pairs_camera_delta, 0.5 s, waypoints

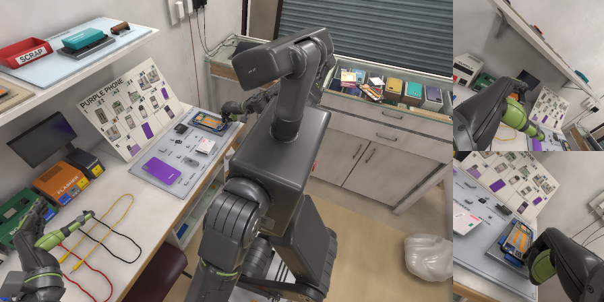R -10 -149 1126, -29 50 82, -84 -54 3, 0, tips 21 44 80, 17 48 125, 6 43 75, -10 40 66, -22 39 60. L -363 130 511, 19 -61 77, 97 22 -7, 96, tips 15 12 123, 21 -106 124, 4 -106 125, -13 -107 122, -28 -104 102. Base. Camera 773, -1 -66 -75

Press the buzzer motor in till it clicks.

R: position x=-1 y=-10 z=-8 rotation rx=-0.6 ry=+1.1 rz=-0.7 thumb thumb_x=+0 thumb_y=+0 thumb_z=+0 index index_x=+0 index_y=+0 index_z=+0 middle middle_x=+0 middle_y=+0 middle_z=+0 ring ring_x=+0 ring_y=+0 ring_z=+0 little little_x=-1 little_y=+0 little_z=+1 | L: position x=-2 y=-2 z=+2 rotation rx=-0.1 ry=+0.0 rz=+0.0 thumb thumb_x=+0 thumb_y=+0 thumb_z=+0 | base forward=+0 left=+0 turn_left=+0.0
